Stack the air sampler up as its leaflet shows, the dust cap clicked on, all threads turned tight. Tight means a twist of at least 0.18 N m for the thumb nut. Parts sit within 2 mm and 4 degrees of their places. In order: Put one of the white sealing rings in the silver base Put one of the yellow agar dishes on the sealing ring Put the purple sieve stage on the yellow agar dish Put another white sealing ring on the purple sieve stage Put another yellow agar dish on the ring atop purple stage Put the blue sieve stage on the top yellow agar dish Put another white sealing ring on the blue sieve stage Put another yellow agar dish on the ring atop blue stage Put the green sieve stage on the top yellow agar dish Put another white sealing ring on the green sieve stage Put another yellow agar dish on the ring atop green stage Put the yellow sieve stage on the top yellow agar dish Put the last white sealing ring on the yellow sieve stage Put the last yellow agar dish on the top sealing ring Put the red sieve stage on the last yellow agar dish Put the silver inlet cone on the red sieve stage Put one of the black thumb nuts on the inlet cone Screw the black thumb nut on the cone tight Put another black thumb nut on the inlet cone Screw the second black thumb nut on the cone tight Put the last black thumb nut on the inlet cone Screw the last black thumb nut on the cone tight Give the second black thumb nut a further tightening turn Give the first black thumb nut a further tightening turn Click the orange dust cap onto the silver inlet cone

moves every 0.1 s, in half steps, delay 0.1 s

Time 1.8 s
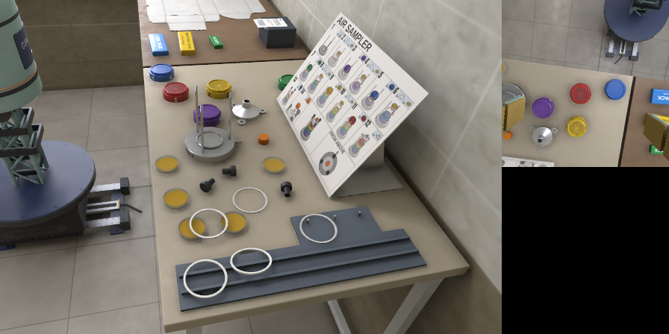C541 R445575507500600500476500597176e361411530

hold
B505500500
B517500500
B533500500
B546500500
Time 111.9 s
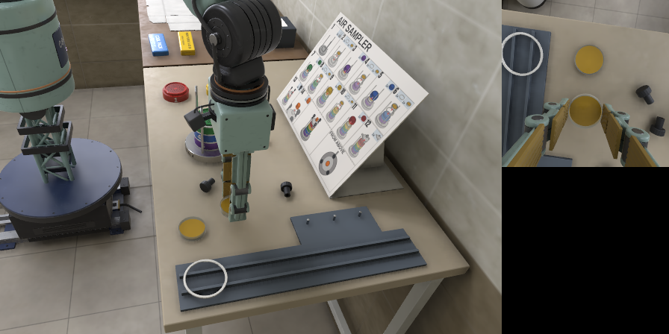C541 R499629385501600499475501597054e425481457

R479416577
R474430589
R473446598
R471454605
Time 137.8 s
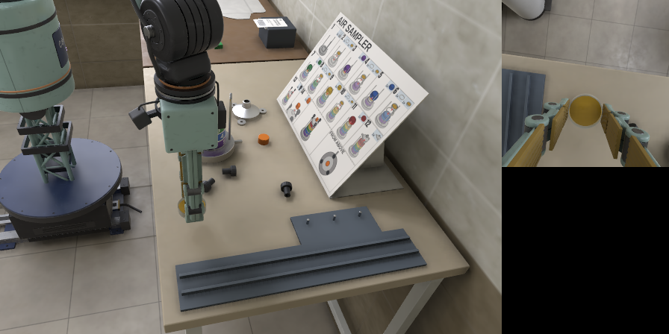C541 R480627382501600499475501597054e415473454

R504426584
R506438596
R506446603
R504450605
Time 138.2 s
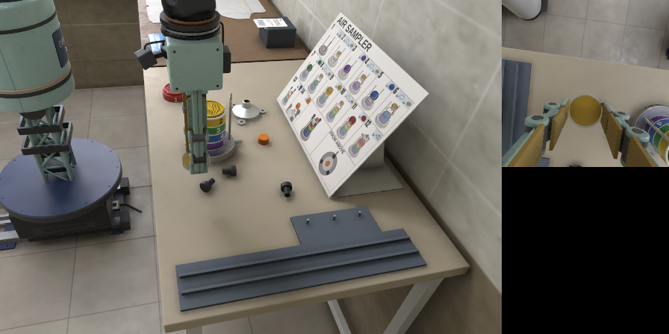C541 R481613401501600498476502597054e413457468

R504450605
R506450605
R506450605
R504454605
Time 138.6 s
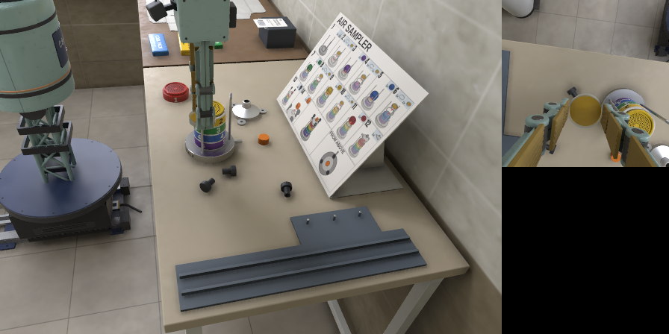C541 R481603422501600498476502597054e410444482

R505470607
R506494603
R504540578
R503576551
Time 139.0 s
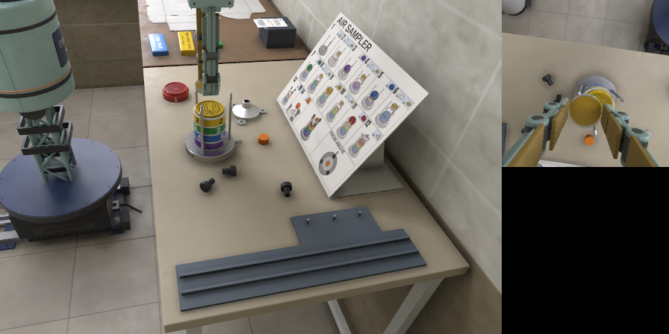C541 R482601442500600498476502597054e411438493

R501582523
R500558508
R500526500
R500510500
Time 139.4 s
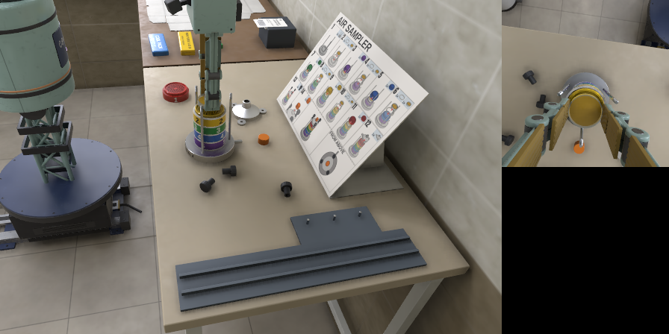C541 R482614445499600500475500597054e416444491

hold
hold
R500504500
R500506500
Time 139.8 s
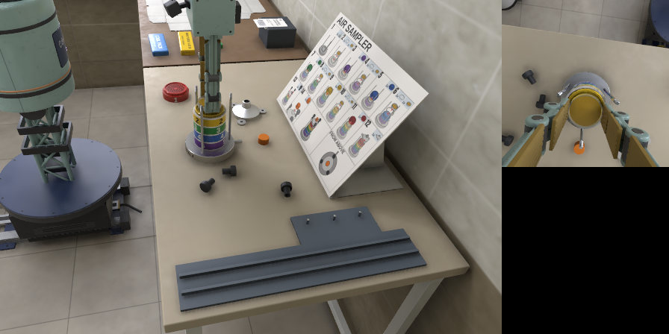C541 R482614445500600500475500597054e416443491

R500510500
R501508502
R500508500
R500506500
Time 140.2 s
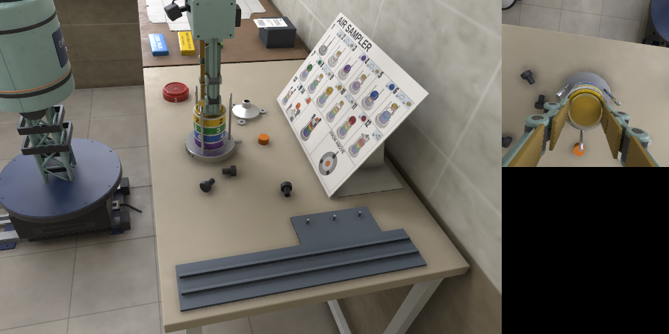C541 R482616445500600500475500597054e417445490

R500504500
hold
hold
R500502500500500500510
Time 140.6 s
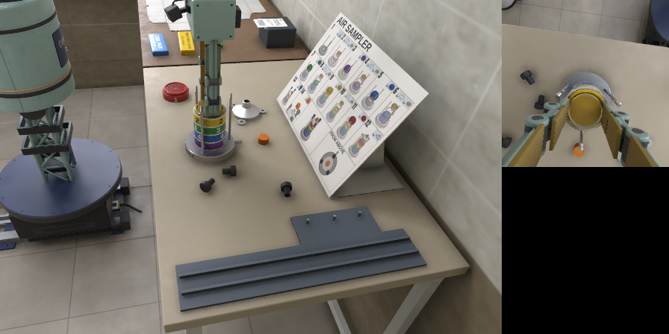C541 R482616445500600500476500597054e417445490

hold
hold
hold
hold
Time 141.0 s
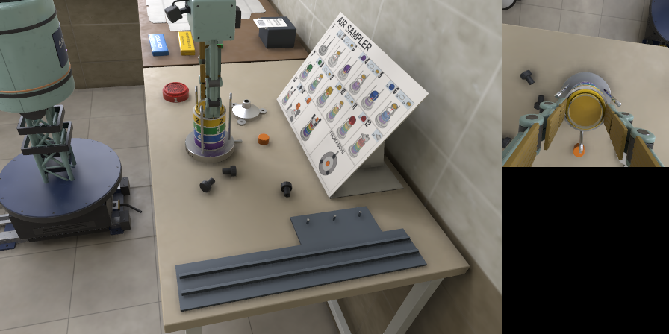C541 R482617445500600500475500597064e417445490

hold
R500480500
R499456502
R495424510
R489412520
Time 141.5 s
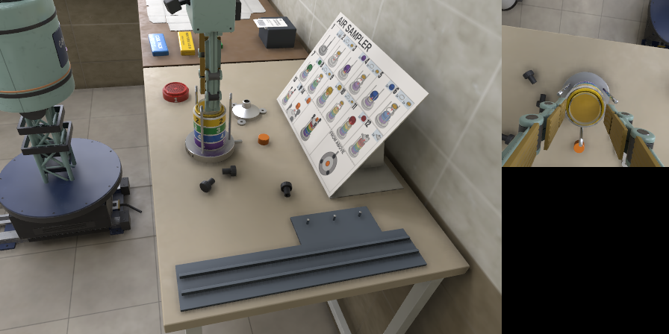C541 R482608445500600500476500597064e413440493

R476432547
R465468571500500500530
R455504588
R451520594
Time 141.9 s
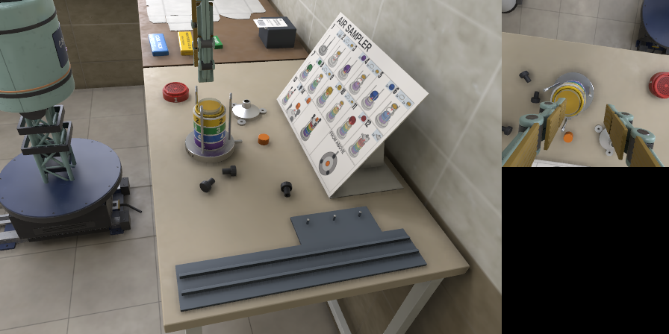C541 R476600458501600499476502597064e406430503

R451532594
R453538593
R454542591
R454546591
